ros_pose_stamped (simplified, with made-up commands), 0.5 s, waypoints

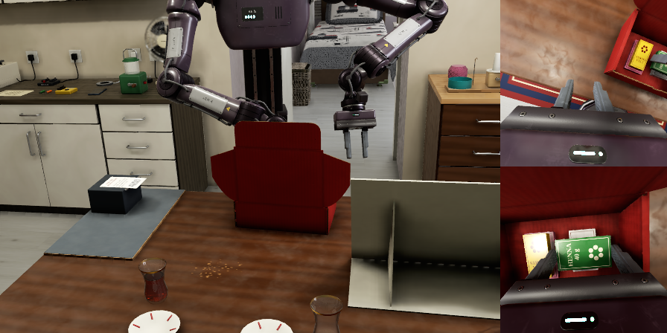R 464 -18 43, 33 -11 -94, -31 -95 1, 94. L 388 233 145, 44 -1 -90, -1 -100 0, 34. Base. Camera 1788 -88 658, -93 1 -35, 3 100 -5
right_pose: {position: {x: 0.4639, y: -0.0177, z: 0.0433}, orientation: {x: 0.973, y: -0.152, z: 0.172, w: 0.030}}
right_gripper: {position: 0.0937}
left_pose: {position: {x: 0.3879, y: 0.2331, z: 0.1454}, orientation: {x: 0.974, y: -0.004, z: 0.226, w: 0.002}}
left_gripper: {position: 0.0342}
base: {forward: 0.0000, left: 0.0000, turn_left: 0.000}

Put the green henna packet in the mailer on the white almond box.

right_pose: {position: {x: 0.4637, y: -0.0178, z: 0.0350}, orientation: {x: 0.973, y: -0.152, z: 0.172, w: 0.028}}
right_gripper: {position: 0.1091}
left_pose: {position: {x: 0.3879, y: 0.2333, z: 0.1453}, orientation: {x: 0.974, y: -0.001, z: 0.228, w: -0.001}}
base: {forward: 0.0001, left: 0.0002, turn_left: 0.000}
